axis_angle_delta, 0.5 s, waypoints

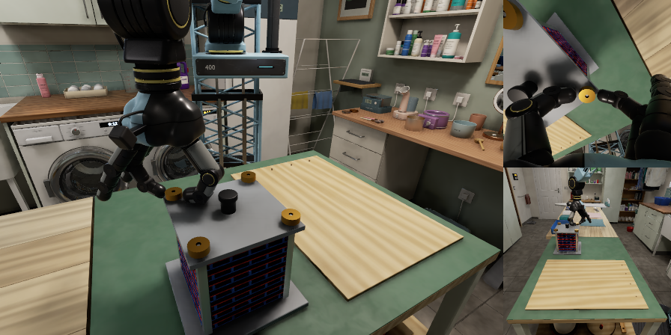R 830 -82 174, -1 -1 -100, -34 -94 1, 34, tips 0 -30 157, 30 113 166, 0 27 160, -30 116 164. Base. Camera 1213 17 413, -89 7 -44, 7 100 1

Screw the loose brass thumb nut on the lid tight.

position: -0.1 -0.1 0.1; rotation: 0.01 0.00 1.00 56.3; gripper: 3.4; thumb: 0.0 0.1 0.1; index: 0.0 1.1 -0.8; middle: 0.0 0.1 0.0; ring: 0.0 0.9 -0.7
base: 0.0 0.0 0.0
